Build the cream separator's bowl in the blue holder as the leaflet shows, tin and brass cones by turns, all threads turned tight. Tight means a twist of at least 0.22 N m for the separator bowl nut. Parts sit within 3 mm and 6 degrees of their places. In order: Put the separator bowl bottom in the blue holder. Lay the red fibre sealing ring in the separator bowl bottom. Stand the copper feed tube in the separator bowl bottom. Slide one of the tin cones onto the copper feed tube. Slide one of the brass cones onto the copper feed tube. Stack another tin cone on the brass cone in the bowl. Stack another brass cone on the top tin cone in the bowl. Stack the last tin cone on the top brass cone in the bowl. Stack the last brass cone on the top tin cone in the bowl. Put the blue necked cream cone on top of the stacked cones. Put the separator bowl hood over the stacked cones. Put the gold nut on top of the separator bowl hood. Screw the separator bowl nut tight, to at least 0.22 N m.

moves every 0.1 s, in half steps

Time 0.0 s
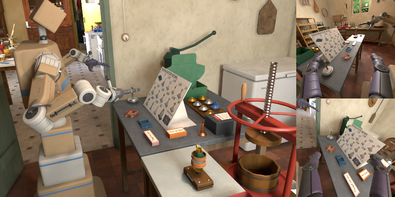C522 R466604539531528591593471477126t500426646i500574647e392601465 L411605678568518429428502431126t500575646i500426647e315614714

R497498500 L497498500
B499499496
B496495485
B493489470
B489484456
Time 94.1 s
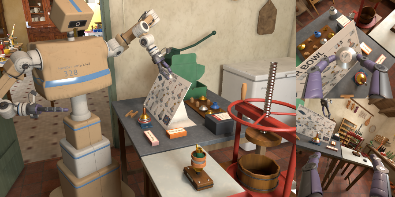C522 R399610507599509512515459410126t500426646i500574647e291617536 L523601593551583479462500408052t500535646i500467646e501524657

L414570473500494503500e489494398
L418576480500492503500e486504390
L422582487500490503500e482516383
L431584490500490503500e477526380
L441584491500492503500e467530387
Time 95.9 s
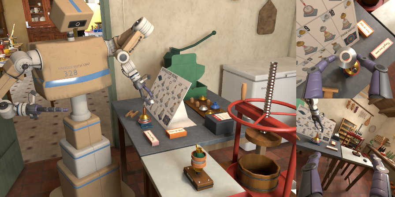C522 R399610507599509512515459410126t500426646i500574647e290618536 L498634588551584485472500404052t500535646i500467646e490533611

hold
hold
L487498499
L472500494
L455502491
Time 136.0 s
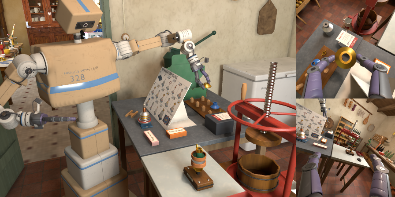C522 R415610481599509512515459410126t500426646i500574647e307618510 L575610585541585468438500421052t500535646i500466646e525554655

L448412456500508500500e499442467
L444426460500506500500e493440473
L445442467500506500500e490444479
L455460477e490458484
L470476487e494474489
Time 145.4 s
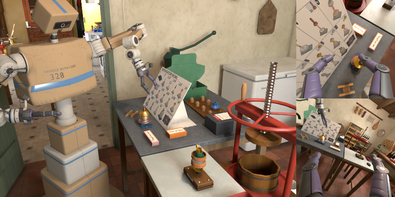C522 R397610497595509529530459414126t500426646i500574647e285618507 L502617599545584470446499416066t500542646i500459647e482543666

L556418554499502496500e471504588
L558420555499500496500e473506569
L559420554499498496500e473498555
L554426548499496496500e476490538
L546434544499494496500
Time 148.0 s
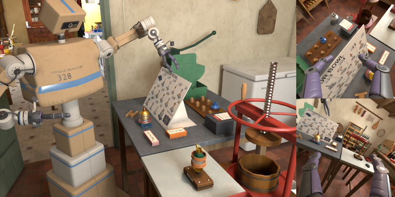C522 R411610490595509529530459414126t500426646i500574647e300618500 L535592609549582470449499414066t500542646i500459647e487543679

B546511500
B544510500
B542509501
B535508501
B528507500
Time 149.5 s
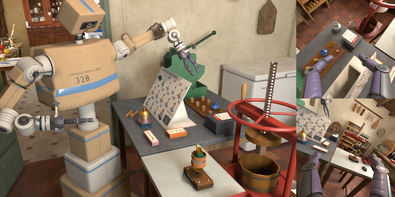C522 R436610478595509529530459414126t500426646i500574647e325618487 L563597599550582472451499413066t500542646i500459647e512546668

L549568541500488500500
L552574544501486499500
L552576544500486497500
L551574543499486499500
L552576544499486499500
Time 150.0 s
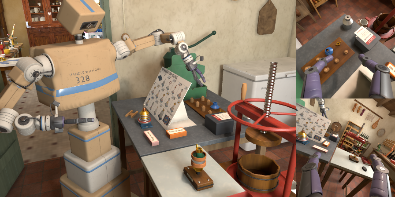C522 R436610478595509529530459414126t500426646i500574647e325618487 L577617610552582478462499408066t500542646i500459647e513555671

L552574544500486497500
L552576544501486499500e509526492
L554574543500486500500e514526483
L555574541499486499500e517524477
L552572541500488497500e521520470
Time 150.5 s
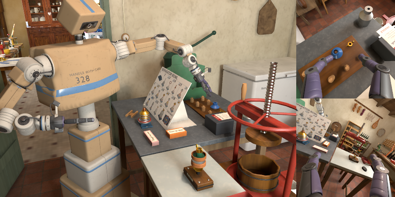C522 R436610478595509529530459414126t500426646i500574647e325618487 L592637621554583485474500403066t500542646i500459647e516562668

L546564536500490497500e521520468
Re503500497 L538554530500490497500e517526469
L524536519499492499500e511524477
L514520511
L506506506
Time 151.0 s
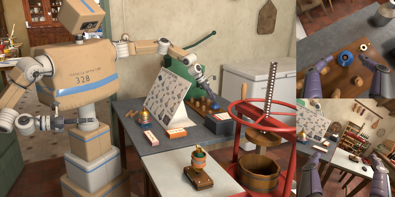C522 R436610478595509529530459414126t500426646i500574647e325618487 L601650629556582489481500402066t500542646i500459647e519567661

L501502501
hold
hold
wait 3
L497494500
hold
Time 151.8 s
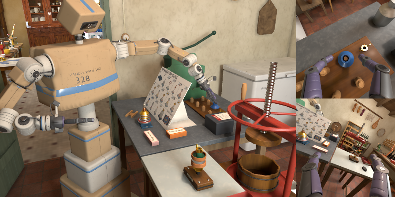C522 R436610478595509529530459414126t500426646i500574647e325618487 L602651629556582489481500402066t500542646i500459647e519567661

hold
hold
L497508500500498500500
L497522500
L497538500
L499546501
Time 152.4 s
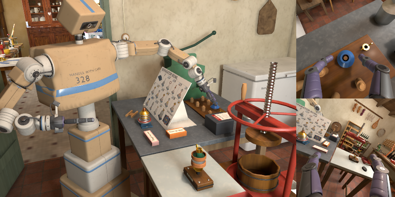C522 R436610478595509529530459414126t500426646i500574647e325618487 L602656629556582490482500402066t500542646i500459647e520569659

L497540500
L496528501
L497512500
hold
L497496500
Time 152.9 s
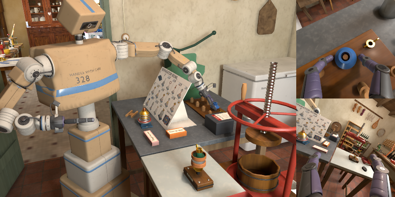C522 R436610478595509529530459414126t500426646i500574647e325618487 L602663629556582490482500402066t500542646i500459647e521573657

Lt500494500i500506500
Lt500498500i500502500
Lt500494499i500509499
Lt500495500i500505500
Li500505500
Lt500498500
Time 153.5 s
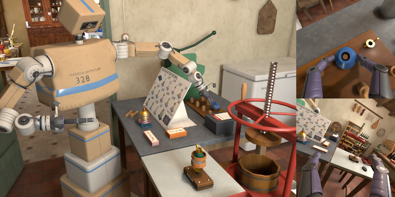C522 R436610478595509529530459414126t500426646i500574647e325618487 L602663629556582490482500402055t500536646i500465647e521573657

Lt500494499i500511498
Lt500489498i500519496
L497494500t500487497i500521495
L497484500t500485497i500521495
L494468497
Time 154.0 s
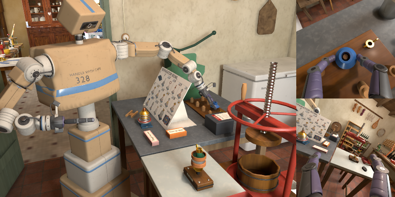C522 R436610478595509529530459414126t500426646i500574647e325618487 L602661629556582490482500402052t500535646i500467646e521572657

L487442490t500485497
L476422481501498499500
L465412473
L456410464500496500500
L451412459
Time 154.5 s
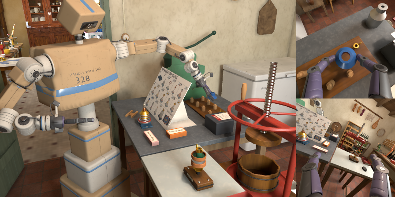C522 R436610478595509529530459414126t500426646i500574647e325618487 L595643623557582491484500401052t500535646i500467646e518565665

L448412456501496501500
L446412454501496501500
L446416454501496501500e504464484
L446418454500496500500e509458475
L445416453e509452469
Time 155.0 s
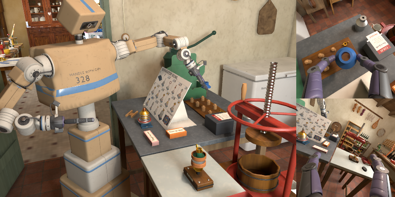C522 R436610478595509529530459414126t500426646i500574647e325618487 L580620611558581492487500401051t500535646i500467646e517557664

L446418452e509446460
L447418449500498503500e503428455
L449418449e495414452
L451420450e486410449
L456428453501500501500e480416452
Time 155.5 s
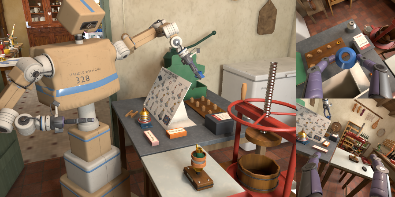C522 R436610478595509529530459414126t500426646i500574647e325618487 L568599598557582492487500401051t500535646i500467646e516538654

L463442460501502501500e479430459
L475458472e482450470
L486476486500502500500e487470482
L493486493
hold
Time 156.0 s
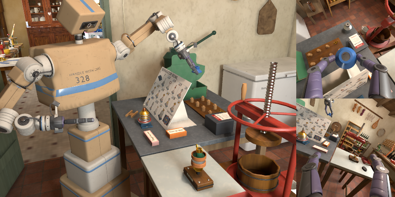C522 R436610478595509529530459414126t500426646i500574647e325618488 L563592592557582492486500401051t500535646i500467646e512527648

hold
hold
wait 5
B497499500
B486497500
B471494500
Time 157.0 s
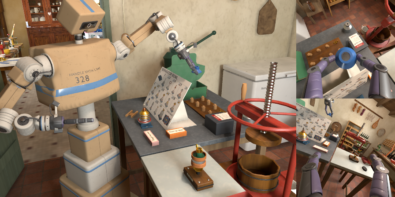C522 R435610478595509529530459414126t500426646i500574647e323618489 L562592592557582492486500401051t500535646i500467646e510527649

L490494507 B458490500
B448488500
B442487500
B441487500
B446487500
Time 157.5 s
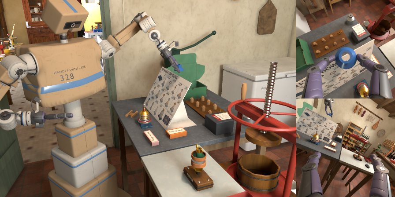C522 R410610491595508529530459414126t500426646i500574647e298618501 L537592606557582492486500401051t500535646i500467646e486527661

B455489499
B468493499
B483497500
hold
hold
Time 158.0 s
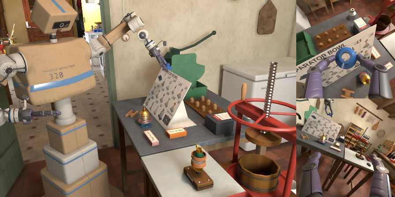C522 R396610498595508529530459414126t500426646i500574647e286618507 L523592612557582492486500401051t500535646i500467646e473527667

hold
hold
hold
L490506499500502500500
L486520489500504500500
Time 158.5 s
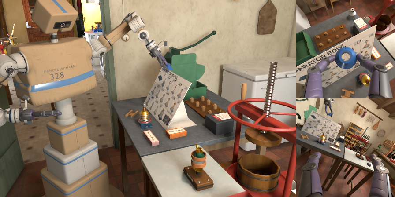C522 R397610497595509529530459414126t500426646i500574647e286618507 L524593611557582492485500401051t500535646i500467646e473527668

L475540477500508500500
R500498500 L461556469499512501500
L454568464499516501500
L449574460499518501500
L449574460499518501500
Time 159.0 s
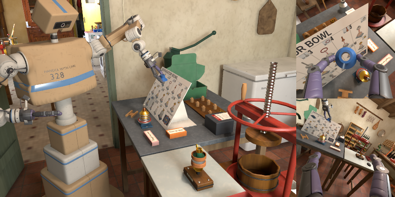C522 R397610497595509529530459414126t500426646i500574647e286618507 L514608603555582485474500403051t500535646i500467646e478531662

L449576460499518501500e517520449
L448578459499518501500e519526442
L449574460499516501500e524546445
L455564466499514501500e523552452
L465552473499512501500
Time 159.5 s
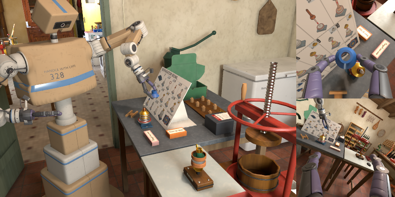C522 R397610497595509529530459414126t500426646i500574647e286618507 L502628592552582478461500408051t500535646i500467646e483540648

L476534481499510501500
L484520490
L492508497
L494502500499502499500
hold
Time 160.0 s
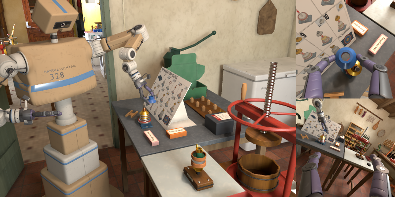C522 R397610497595509529530459414126t500426646i500574647e286618507 L498634589551582475456499410051t500535646i500467646e484544644

L499498501
hold
hold
hold
L486498497
L470500493
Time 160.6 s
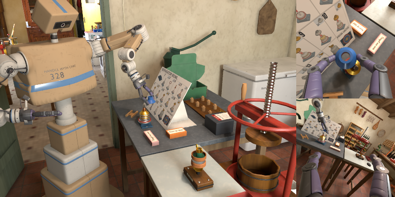C522 R397610497595509529530459414126t500426646i500574647e286618507 L496634588551582474456499410051t500535646i500467646e484544643

L456502487
L449508486503500500500
L462526490
L479542496
L493550501
